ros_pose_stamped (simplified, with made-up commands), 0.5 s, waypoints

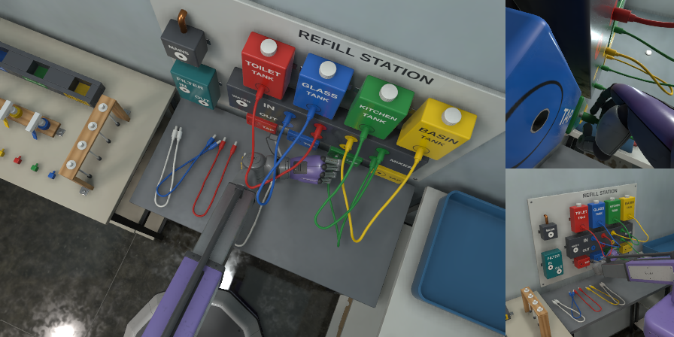R 729 -325 889, 30 -80 -51, -10 -56 82, 5, tips 18 30 104, 18 65 105, 6 36 86, -9 31 78, -19 32 70. Base. Camera 377 -174 2017, 25 6 -97, 23 -97 -1
pose: {position: {x: 0.7291, y: -0.3247, z: 0.8891}, orientation: {x: 0.869, y: 0.028, z: 0.160, w: 0.467}}
gripper: {position: 0.0051}
thumb: {thumb_x: 0.0179, thumb_y: 0.0303, thumb_z: 0.1041}
index: {index_x: 0.0179, index_y: 0.0651, index_z: 0.1049}
middle: {middle_x: 0.0059, middle_y: 0.0359, middle_z: 0.0860}
ring: {ring_x: -0.0086, ring_y: 0.0313, ring_z: 0.0778}
little: {little_x: -0.0185, little_y: 0.0321, little_z: 0.0701}
base: {forward: 0.0000, left: 0.0000, turn_left: 0.000}

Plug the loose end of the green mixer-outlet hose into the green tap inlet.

pose: {position: {x: 0.7297, y: -0.3244, z: 0.8879}, orientation: {x: 0.870, y: 0.030, z: 0.160, w: 0.466}}
gripper: {position: 0.0000}
thumb: {thumb_x: 0.0179, thumb_y: 0.0353, thumb_z: 0.1041}
index: {index_x: 0.0189, index_y: 0.0601, index_z: 0.1040}
middle: {middle_x: 0.0057, middle_y: 0.0356, middle_z: 0.0863}
ring: {ring_x: -0.0084, ring_y: 0.0312, ring_z: 0.0777}
little: {little_x: -0.0175, little_y: 0.0322, little_z: 0.0705}
base: {forward: 0.0002, left: 0.0000, turn_left: 0.000}
